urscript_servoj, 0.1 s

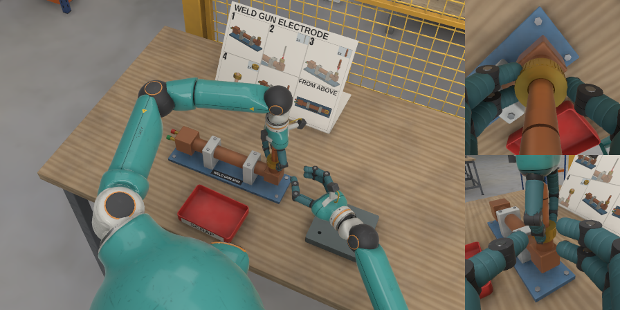R joints 48 43 -34 115 86 -29 65, 472 42 184, 29 95 -11, 96 -29 0, 24, tips 0 -21 146, 12 20 147, -12 20 147. L joints 97 56 -70 94 -85 92 -60, 506 154 132, 0 0 -100, -49 -87 0, 35, tips 0 26 145, 12 -25 146, -12 -26 146. Torso joints 461. Base. Camera -257 -397 1356, 45 42 -79, 65 -76 -3
servoj([0.8401, 0.7515, -0.5987, 2.0152, 1.4944, -0.5115, 1.1277]) # right
rq_move(206) # right
set_thumb([0.000, -0.021, 0.146]) # right
set_index([0.012, 0.020, 0.147]) # right
set_middle([-0.012, 0.020, 0.147]) # right
servoj([1.7006, 0.9797, -1.2291, 1.6442, -1.4754, 1.5994, -1.0470]) # left
rq_move(185) # left
set_thumb([0.000, 0.026, 0.145]) # left
set_index([0.012, -0.025, 0.146]) # left
set_middle([-0.012, -0.026, 0.146]) # left
set_torso([0.461])
set_base([0.000, 0.000, 0.0000])

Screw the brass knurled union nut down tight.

servoj([0.8397, 0.7517, -0.5991, 2.0165, 1.4927, -0.5111, 1.1292]) # right
rq_move(207) # right
set_index([0.012, 0.020, 0.146]) # right
servoj([1.6935, 0.9827, -1.2200, 1.6522, -1.4781, 1.6045, -1.2352]) # left
rq_move(215) # left
set_thumb([0.000, 0.002, 0.136]) # left
set_index([0.012, -0.007, 0.141]) # left
set_middle([-0.012, -0.006, 0.140]) # left
